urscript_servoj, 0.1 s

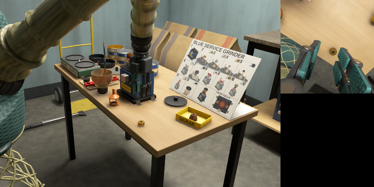R joints 150 43 20 127 -65 -53 39, 580 -293 144, 1 0 -100, 17 -99 0, 38. Torso joints 558. Base. Camera -153 -1059 611, 63 66 -41, 73 -68 2
servoj([2.6254, 0.7554, 0.3424, 2.2093, -1.1261, -0.9322, 0.6814])
rq_move(169)
set_torso([0.558])
set_base([0.000, 0.000, 0.0000])

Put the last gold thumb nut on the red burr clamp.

servoj([2.5784, 0.8249, 0.2946, 2.2434, -1.2633, -0.9071, 0.4503])
set_base([0.000, 0.000, -0.0002])
